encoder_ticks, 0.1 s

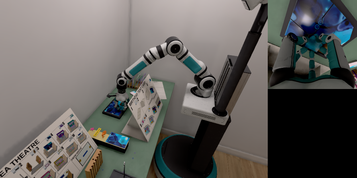R joints -23 42 91 0 46 133, 603 228 36, 0 0 -100, -34 -94 0, 41, tips 0 -29 145, 28 -9 146, 19 26 145, -16 19 145, -25 -6 145. Torso joints 637. Base. Camera 195 1098 841, 28 -79 -55, -93 -37 4
1790,2528,3086,2048,2576,3559,41,0,-29,145,28,-9,146,19,26,145,-16,19,145,-25,-6,145,637,0,0,2048

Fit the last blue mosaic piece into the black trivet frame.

1790,2528,3087,2048,2576,3559,65,0,-42,146,40,-13,146,25,34,147,-25,34,146,-40,-13,146,637,0,0,2048
